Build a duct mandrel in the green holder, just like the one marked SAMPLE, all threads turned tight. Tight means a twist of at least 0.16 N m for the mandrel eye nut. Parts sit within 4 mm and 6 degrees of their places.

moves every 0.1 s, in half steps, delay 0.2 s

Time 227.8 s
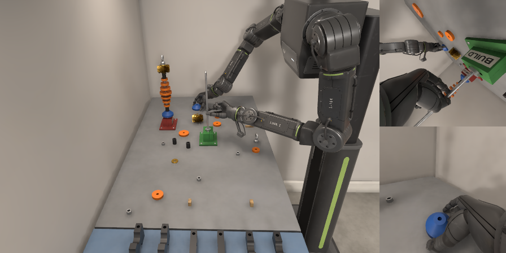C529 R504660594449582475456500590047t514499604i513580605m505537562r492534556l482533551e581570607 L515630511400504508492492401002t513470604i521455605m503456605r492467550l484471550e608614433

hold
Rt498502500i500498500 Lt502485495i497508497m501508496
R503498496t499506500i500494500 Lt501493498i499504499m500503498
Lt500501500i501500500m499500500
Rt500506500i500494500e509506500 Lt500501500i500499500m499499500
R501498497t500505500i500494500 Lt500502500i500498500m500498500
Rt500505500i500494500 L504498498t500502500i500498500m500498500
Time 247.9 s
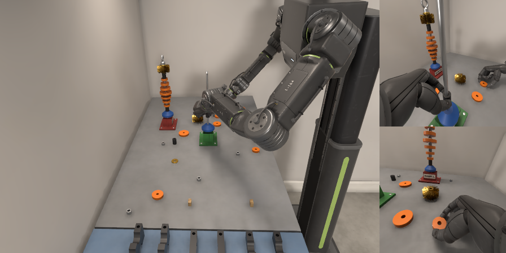C529 R529660565481582446405500532015t513519604i513558605m505537560r492534553l482533548e613578605 L513632510533582548583500444006t513475604i514450606m506462553r491464547l482465543e547592407

L502508499
Rm500500497r500500498l500500498
hold
Rm500500498r500500498l500501498
R502496499 Lt501492497i501508497
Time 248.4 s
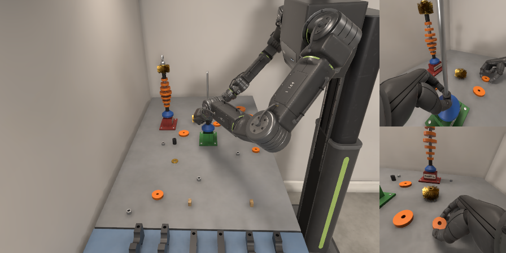C529 R529660565481582446405500532015t513520604i512558605m505537555r492533550l482533545e613578605 L513639510532582548583500444006t513475604i514450606m506462553r491464547l482465543e549594408

R502476499500498500500 Lt500497499i500503499
R502448495500496500500t501511498i502490498m500501499r500501499l500501499 Lt500501500i500499500
R501416486500488500500t501507499i501494499 L501498497t500501500i500498500
R502394474500480500500m500500501r500502500l500501500 L497498490t500501500i500498500
R500380454500470500500i501492498l500500501 L485496472t500502500i500498500
R501378436498464501500t501509498i501491498m500500501 L473492446t500505500i500493500m500500501r500501501l500501501
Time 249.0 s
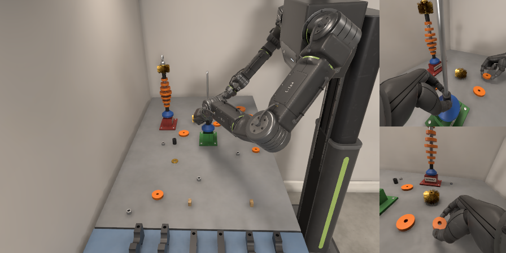C529 R529654564483582446405500530016t513520604i513558605m505538553r492534548l482534543e612573608 L513639510532582548583500444009t513477604i514449606m506462553r491464547l482465543e549594408

R497378424499458498500t501510498i501490498m500500499r499501499 L474492414t500511500i499488500m500501505r500500503l500500502
R493380420499456498500t501512497i501489497l500501499 L488494390i499488500m500502506r500502505l500501504
R486382425500456500500t502513497i502488497 L523502385t500506500m500501506r500501503l500501502
R482386430498456501500t501513497m500501499 L558508393m500500505r500502503l501502504
R471386431498456501500 L584514399r500501503l501501503
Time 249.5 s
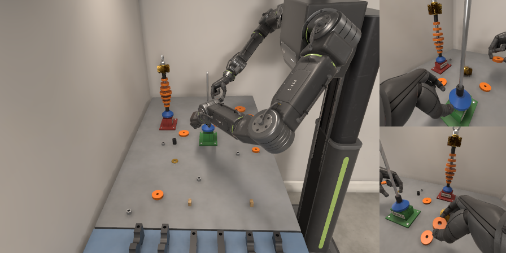C529 R528630552496582443400500507015t513520604i512558605m506537553r491536548l482535544e601553615 L509638499532582548583500444023t513486604i513437606m506464557r492465550l481465545e549589399

R462384430497452499500 L601518401l501501503
R449382432497450499500 L607526407r500500502
R439378438497448499500 L609534415l500500501
R429378445497450499500 L595544444r500500501
R423380451498454501500t502511497 L573552476
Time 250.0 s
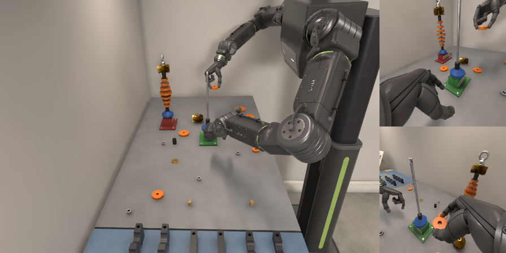C529 R523610541511583445402501481015t513520604i513558605m505538553r491536547l481535543e593551615 L522640480531582548583500445026t512488604i513434606m506464562r492467554l482467549e563583381

R428386448498458501500t501508498i500492498 L549544498
R438394441498462501500t501505499i500494499m500499501l501499501 L527528503
R466414434498470501500m500499502r500499501
R495440432498480501500t501506499m500499503r500499502l501499502
R511464446
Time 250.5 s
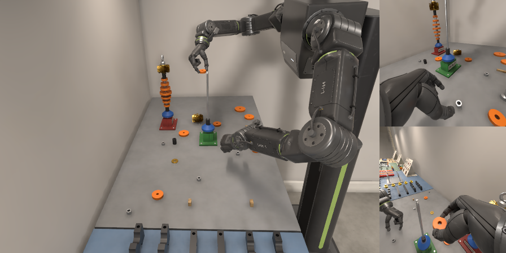C529 R509587530529582451413501451016t513520604i512558605m505538553r491536547l481535543e573559608 L537649472532582548583500444026t512488604i513434606m506464562r492467555l482467550e573584376

R514482467
hold
hold
hold
hold
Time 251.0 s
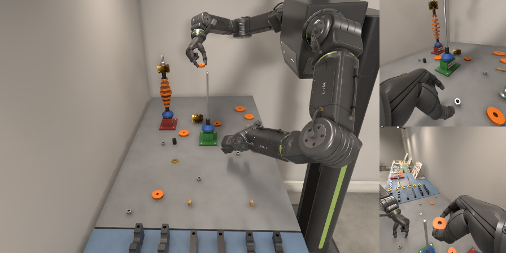C529 R508577519534582454419500441016t513519604i512558606m506537555r491535549l482534545e564560604 L538650472532582548583500444026t512488604i513434606m506464562r492467555l482467550e573584376

hold
hold
hold
L501500502
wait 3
R514498481t499506499 L511512512t500496501i500504500
R525500463 L520526523t500495501i500505500
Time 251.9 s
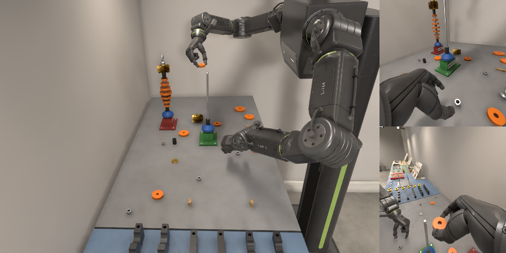C529 R508577519534582453419500441016t513519604i512558606m506537556r491535549l482534545e564560604 L538650472532582548583500444026t512488604i513434606m506464562r492467555l482467550e573584377

R533502452 L524538530498500501500t500495500i500506500
R531506453500498500500 L523544529t500499500i500502500
R523508467 L517542523t500494499i500506499l500500499
R514510481 L513538516t500498500i500501500l501500500
R507512492 Lt500496499i500505499
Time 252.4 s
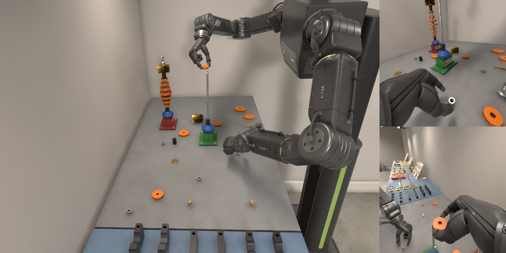C529 R512578513534582454419500441016t512519604i512558606m506537556r491535549l482534545e563561602 L540655476532582547583500444019t513483605i513440606m506464562r492467555l482467550e575589380

R504512498 L506514503t500501500i500499500
R502510499 Lt500501500
R502508499
hold
hold
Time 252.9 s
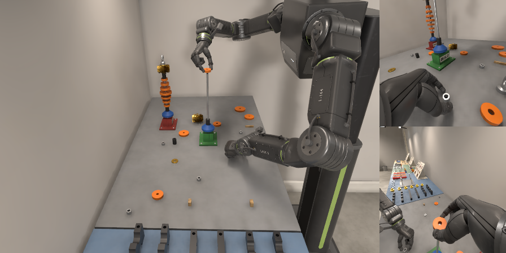C529 R513580511534582454420500440016t512519604i512558606m506537556r491535549l482534545e563563602 L542660478532582547583500444015t513480604i513442605m506464562r492467555l483467550e576592383

hold
R503500501t502506499
hold
hold
R502526499 Lt500495500i500504500
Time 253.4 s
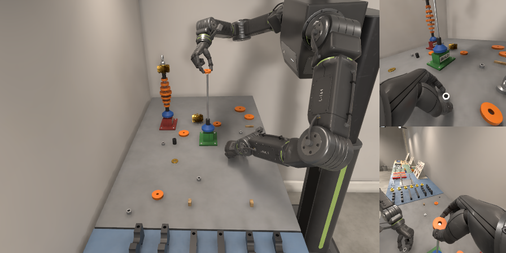C529 R513581511534582454420500440016t513519604i512558606m506537556r491535549l482534545e563563602 L542660478532582547583500444016t513481604i513441605m506464562r492467555l483467550e576592383

R502556499e509514500 L502498499502500499500
R502590499 Lt500495500i500504500
R504610500 Lt500496500i500504500
R504624500t500507499i502493499 Lt500496500i500504500
R504632500t500509498i502491498 Lt500496500i500504500
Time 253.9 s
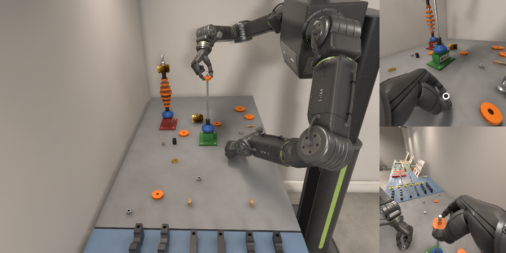C529 R513588511535582454420500440016t513519604i512558606m506537556r491535549l482534545e564565602 L542660478532582548583500444009t513476604i513445605m506464562r492467555l483467550e576592383

R504636500t500510498i501490498m500500499r500500499l500500499 Lt500496500i501505500
R504636500t500511498i501489497m500501498r500501498 Lt500498499i500503499
R504628500t501512498i501488497l500501498 Lt500493498i501507498m500500499r500499499l500500499
R503618501t501513497 Lt501489496i502511496m500500497r500500497l500500498
R503596501i502488497m500500499 Lt501488496
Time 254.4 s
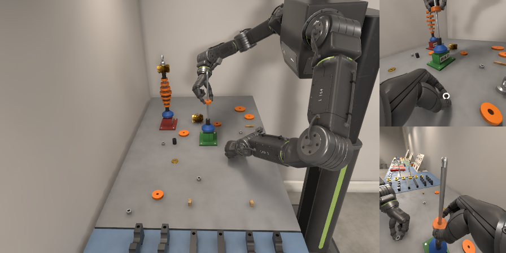C529 R513617511535581454420500440015t513520604i513558605m506538554r491536548l482534544e568575599 L542660478532582548583500444005t513473605i513449606m506464562r492467555l483467550e576592383

R503572501r500500499 Lt502488496i502512496m500500497l501500498
R503542501 Lm500500497r500500498l501500498
Lr500500498
R502506499t502510498i501489497 Lm500500497r500500498l500500498
Rt501506499i500493498
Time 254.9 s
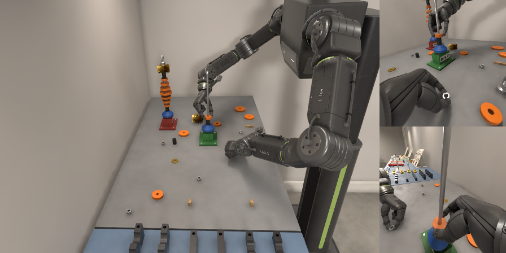C529 R513633511535582454420500440015t512520604i513558606m506538553r491536547l482535543e570582595 L542660478532582548583500444003t513472604i514449605m506463557r492467552l483467547e576592383

R502500499t501505499i500494499m500500501r500500501l500499501 Lm500500498r500500498l500500498
Rm500499502r500499502
Rt501504499i501495499 L500496500m500499498r500499498l500499499
Rt500502500i500498500m500500499r500500499l500501500 L500476500
Rt500499500i500501500l500501499 L500450500e496482484
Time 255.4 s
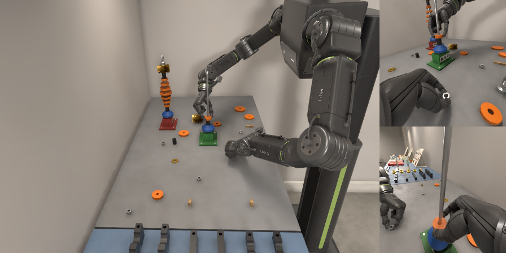C529 R513634511534582454420500440016t513519604i512558606m506537554r492535548l481534544e570582595 L542660478532582548583500444003t513472604i514449605m506463554r492467549l482467544e576592383

R501500502 L495420503
R498498505t500498500i500502500 L488398507r500499499l500499499
R486496524t500498500i500502500 L473384513
R472494545t500495500i500506500m500500501r500500501l501500501 L459378518
R463494575500502500500t500490500i500510500m500499505l501499503 L446376523
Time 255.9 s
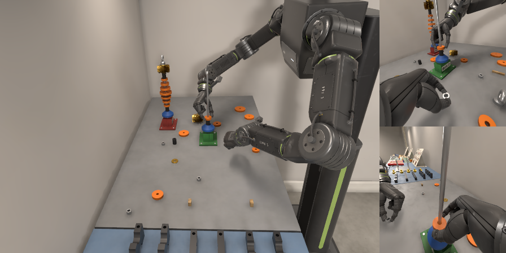C529 R513634511535582454420500440018t513518605i512560606m506537553r492535547l481535543e570582595 L541650478532582548583500445003t513472604i514449605m506462553r492466548l482466544e575589380

R468498600500506500500t499486500i500514500m500500505r500499505l501498504e513476525 L439376526t502489497r499499499
R493510616500510500500t499488500i500512500m500500505r500499504l500499502e537472539 L436378528
R525522621501514502500t500492500m500500505l501498503 L434378529
R553532622501518502500r500500502 L434378529
R566538617501520502500 L433378528
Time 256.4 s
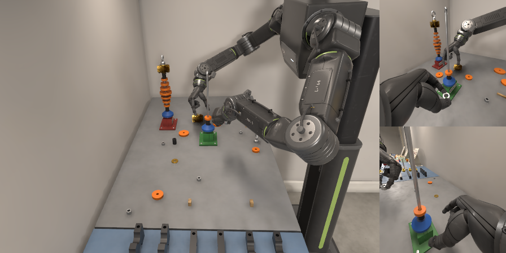C529 R507634528533582453418500443041t512503605i512576606m506537559r492534551l482533546e572579598 L528623483532582548583500445003t513472604i514449605m506462553r491464547l482465543e565584380

R569546606500518500500r500500502l500500501 L433380528
R568556586500516500500 L433380528501500502500
R556560552502512499500r500500502l500500501 L434380529
R542560518502508499500 L439380534e423454547
R527542499l500501501 L455388547
